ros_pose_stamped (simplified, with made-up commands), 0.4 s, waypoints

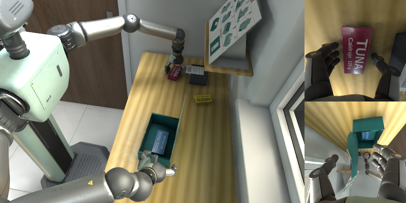R 621 -179 1040, 16 67 -72, -98 16 -7, 88, tips 0 -54 145, 23 52 146, 0 52 147, -23 52 147. L 590 591 822, 1 0 -100, 98 -18 1, 82, tips 0 51 145, 23 -49 147, 0 -49 147, -23 -49 147. Base. Camera 655 -537 1810, -12 64 -76, 98 21 1
right_pose: {position: {x: 0.6207, y: -0.1791, z: 1.0397}, orientation: {x: -0.610, y: 0.698, z: 0.217, w: 0.305}}
right_gripper: {position: 0.0879}
right_thumb: {thumb_x: 0.0000, thumb_y: -0.0536, thumb_z: 0.1450}
right_index: {index_x: 0.0230, index_y: 0.0516, index_z: 0.1464}
right_middle: {middle_x: 0.0000, middle_y: 0.0521, middle_z: 0.1465}
right_ring: {ring_x: -0.0230, ring_y: 0.0519, ring_z: 0.1467}
left_pose: {position: {x: 0.5899, y: 0.5907, z: 0.8218}, orientation: {x: 0.769, y: 0.640, z: 0.003, w: 0.003}}
left_gripper: {position: 0.0820}
left_thumb: {thumb_x: 0.0000, thumb_y: 0.0507, thumb_z: 0.1451}
left_index: {index_x: 0.0230, index_y: -0.0490, index_z: 0.1468}
left_middle: {middle_x: 0.0000, middle_y: -0.0490, middle_z: 0.1467}
left_ring: {ring_x: -0.0230, ring_y: -0.0492, ring_z: 0.1469}
base: {forward: 0.0000, left: 0.0000, turn_left: 0.000}

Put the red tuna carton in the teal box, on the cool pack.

right_pose: {position: {x: 0.6211, y: -0.1789, z: 1.0396}, orientation: {x: -0.610, y: 0.698, z: 0.217, w: 0.305}}
right_gripper: {position: 0.0877}
right_thumb: {thumb_x: 0.0000, thumb_y: -0.0525, thumb_z: 0.1457}
right_index: {index_x: 0.0230, index_y: 0.0516, index_z: 0.1466}
right_middle: {middle_x: 0.0000, middle_y: 0.0511, middle_z: 0.1468}
right_ring: {ring_x: -0.0230, ring_y: 0.0516, ring_z: 0.1468}
left_pose: {position: {x: 0.5896, y: 0.5907, z: 0.8219}, orientation: {x: 0.765, y: 0.644, z: 0.005, w: 0.002}}
left_gripper: {position: 0.0729}
left_thumb: {thumb_x: 0.0000, thumb_y: 0.0437, thumb_z: 0.1451}
left_index: {index_x: 0.0230, index_y: -0.0440, index_z: 0.1468}
left_middle: {middle_x: 0.0000, middle_y: -0.0440, middle_z: 0.1467}
left_ring: {ring_x: -0.0230, ring_y: -0.0447, ring_z: 0.1469}
